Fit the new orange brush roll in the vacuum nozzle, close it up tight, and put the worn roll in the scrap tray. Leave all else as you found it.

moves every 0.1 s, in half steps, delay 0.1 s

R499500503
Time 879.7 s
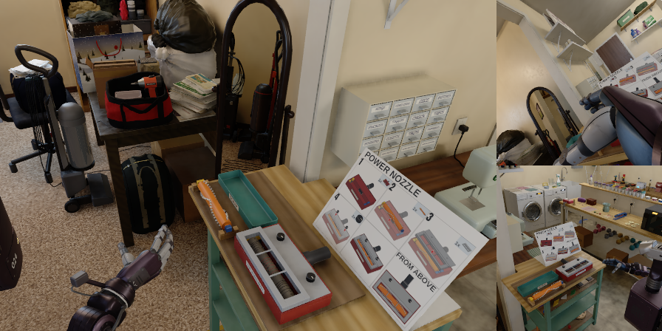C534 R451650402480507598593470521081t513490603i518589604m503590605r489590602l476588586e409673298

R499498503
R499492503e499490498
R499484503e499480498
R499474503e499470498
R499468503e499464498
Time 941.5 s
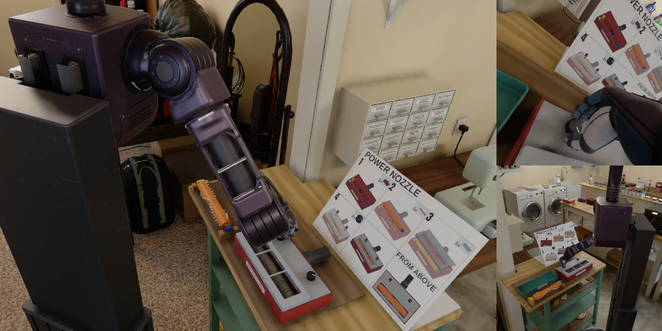C534 R533695454500600500599500516022t513521604i520555606m506556605r492534555l482533550e512622389

R498500501500490500500t500499500m500499500e514490497
R498500501500476500500t501518494i499489496m499492496r500500499
R498500501500458500500t504534484i497481492m499484492r500500497l501500498
R498498501500426500500t504539479i497479490m499481490
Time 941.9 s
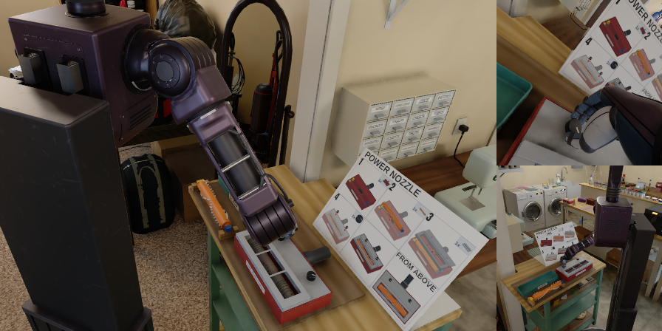C534 R534695454500600500596500527017t513523604i520553605m505554605r492534555l482533549e515620388

R498498501500400500500t504536481i497481491m499483491
R498498501502384499500t504535482i496481492r500500498l501500498e578424491
R498498501500380500500t505530486i494487495m497484493r500500498
R501498502500378500500t504523491i495490497m500488495r500500498l500500498
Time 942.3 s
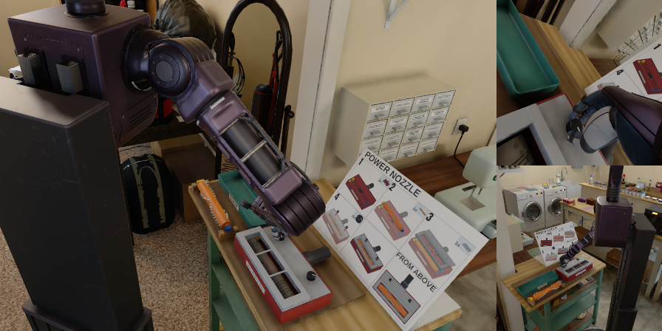C534 R533695454500600500559500581014t512525604i523550604m504554605r492534552l483533547e526610384

R499498503500376500500t503517495i495492498m501491497r500500498l500500498
R499498503501378502500t501513496i497494498m502493497r500500498
R501498504501378502500t500509498i499495499m501495499r500500498l500500498
R501498502500378500500t500507498i499497499m501497499r499501498l500501499e532476591
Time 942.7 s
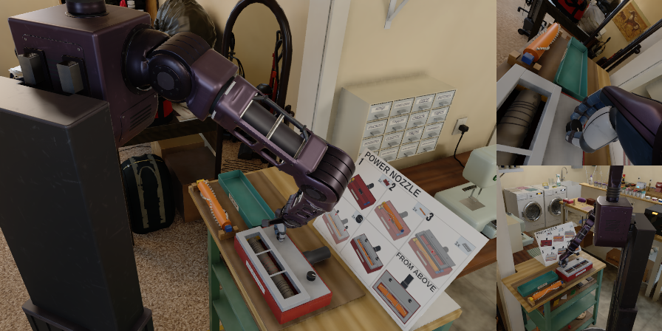C534 R533695454500600501480499598016t513524604i520552605m505553605r492534549l482533545e538598393

R501498502499378498500t500507498
R501500502497378499500t499509498
R501498502497378499500t499514496i499494498m500494497r500501499l500501499
R501498502497378499500t500520493i499490496m500491496
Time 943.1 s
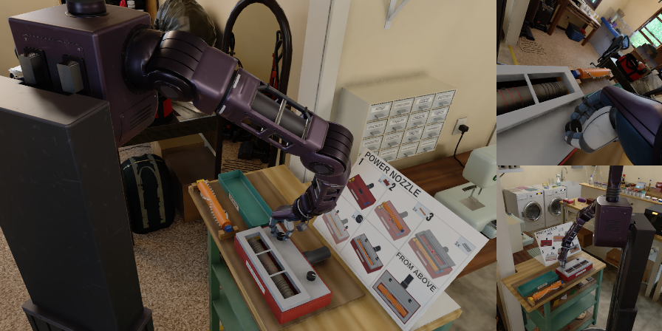C534 R533695454500600501415499552018t514523604i520553605m505554605r491535548l482534544e542595409

R500500504499376498500t500522492i498489496m500490495r500501499
R500498504499376498500t500523492i498488496m500489495
R498498505499376498500t500524491i498488496m500488495
R498498505499378498500t500525490i498487496
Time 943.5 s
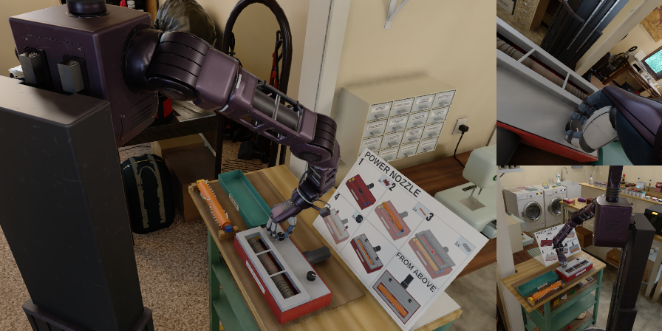C534 R534695453500600501404500472016t514524604i520552605m505554605r491536547l482535543e539598426

R498498505500378500500t499523491i498488496
R497498503500376500500t499520493i498490497m499490496
R497498503499376498500t499516495i498492497m499492497
R495498504499378498500t499513496i499494498m499493498
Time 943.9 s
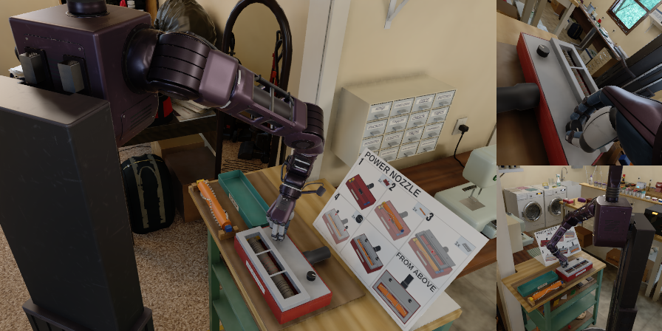C534 R534695454500600500455500411016t514524604i520551605m506554605r491536547l482535543e535598437

R495498504500376500500t498509498i499496499m500495499e495480536
R494498502500376500500t498507498i499497499m500496499
R494498502500380500500t498507498i499497499
R494500502500392500500t498507498r500500501l500500501e501494504
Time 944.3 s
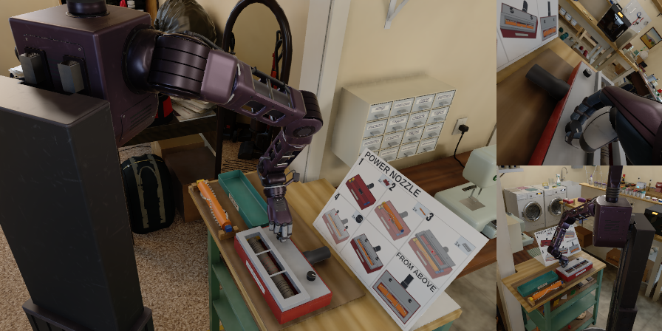C534 R534695454500600500535499406018t513523604i520552605m505554606r491536547l482535543e534595444

R494500502501412502500t498510498
R494500500503446501500t499514496i499494498m500493497
Rt499517495i499493498m500492497
Rr500500499l500500499
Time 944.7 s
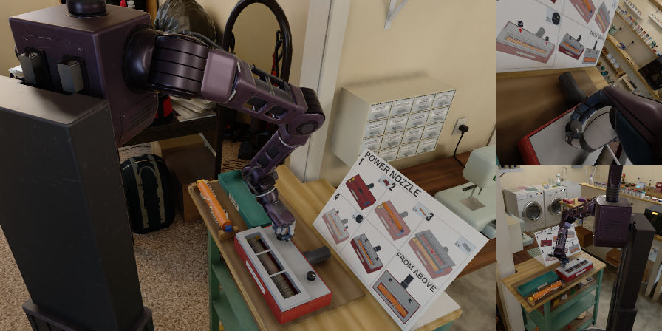C534 R534695454500600500577500436017t513523604i520552605m505554605r492536548l482535544e534593445

R494500500500500500500t499516495
Rt499515496
R496500500500502500500t499507498i499496499m500496498
R496498500500506500500t500499500i500499500m500499500r500500501l500500501
R496500500500520500500t500498500i500502500m500502500
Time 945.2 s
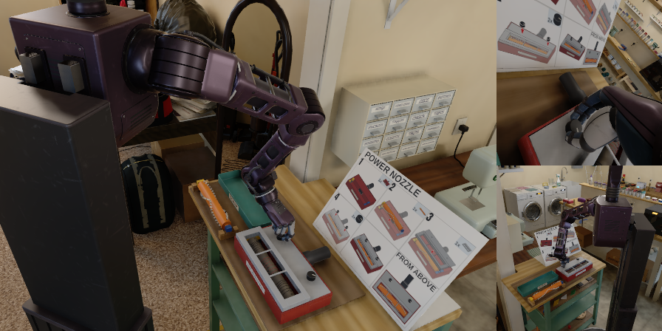C534 R534695454500600500576500435018t513523604i520552606m506554605r492536547l481535543e534593445

R496500500500538500500t500496500i500504500m500504500
R496500500500566500500t500494500i500509500m500507500r500500501l500500501
R498498501500594500500t500495500i499509499m500506499r500500501l500500502
R500498500500612500500t500498500i499505500m500503500r500497503l501498504
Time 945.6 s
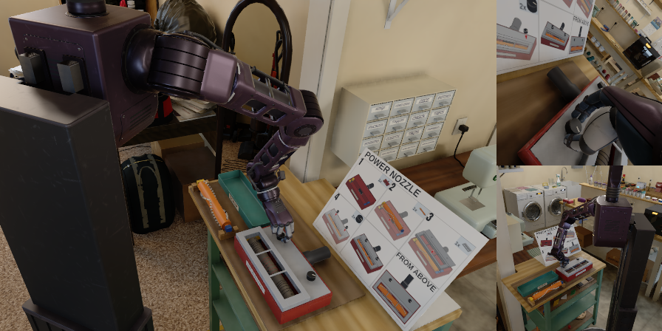C534 R533695454500600500552500414029t513518604i520559606m506560606r492536549l481535544e534594444

R500498500500620500500i500501500r500498505l501499503
R497500499500620500500i500499500
R497500499500620500500l500500501
R497498499502620499500r500500502l500500501
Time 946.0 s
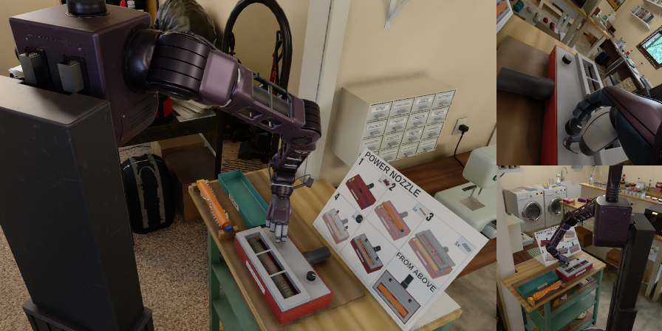C534 R534695454500600499473499404032t513517604i520561605m506561606r492533553l482534547e534598440

R497498499502620499500l500500501
R497498499502620499500l500500501
R497500499501620502500
R498498501501618502500
